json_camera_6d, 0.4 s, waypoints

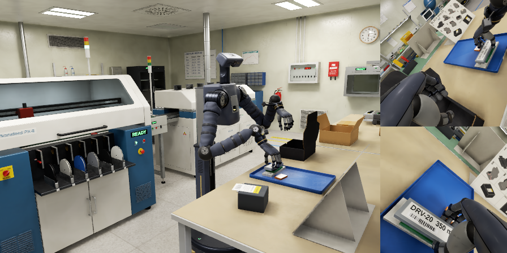R 467 222 1575, 3 98 20, 74 11 -66, 40, tips 15 18 125, 21 73 126, 4 73 125, -12 73 122, -27 69 109. L 619 13 1837, 7 100 6, -28 -4 96, 30, tips 15 -24 124, 21 -69 125, 4 -70 125, -12 -69 122, -28 -72 109. Base. Camera 1428, -3 -98 -19
{"right": {"position": [0.467, 0.222, 1.575], "rotation": [0.673, -0.164, 0.721, 0.739, 0.110, -0.664], "gripper": 0.040, "thumb": [0.015, 0.018, 0.125], "index": [0.021, 0.073, 0.126], "middle": [0.004, 0.073, 0.125], "ring": [-0.012, 0.073, 0.122], "little": [-0.027, 0.069, 0.109]}, "left": {"position": [0.619, 0.013, 1.837], "rotation": [-0.957, 0.087, -0.275, -0.279, -0.036, 0.960], "gripper": 0.030, "thumb": [0.015, -0.024, 0.124], "index": [0.021, -0.069, 0.125], "middle": [0.004, -0.070, 0.125], "ring": [-0.012, -0.069, 0.122], "little": [-0.028, -0.072, 0.109]}, "base": [0.000, 0.000, 0.000]}

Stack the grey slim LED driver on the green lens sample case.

{"right": {"position": [0.467, 0.227, 1.576], "rotation": [0.670, -0.162, 0.725, 0.742, 0.115, -0.660], "gripper": 0.044, "thumb": [0.015, 0.015, 0.124], "index": [0.021, 0.075, 0.126], "middle": [0.004, 0.075, 0.125], "ring": [-0.012, 0.075, 0.122], "little": [-0.027, 0.071, 0.109]}, "left": {"position": [0.619, 0.013, 1.837], "rotation": [-0.957, 0.088, -0.275, -0.279, -0.036, 0.960], "gripper": 0.030, "thumb": [0.015, -0.024, 0.124], "index": [0.021, -0.069, 0.125], "middle": [0.004, -0.070, 0.125], "ring": [-0.012, -0.070, 0.121], "little": [-0.028, -0.072, 0.109]}, "base": [0.000, 0.000, 0.000]}
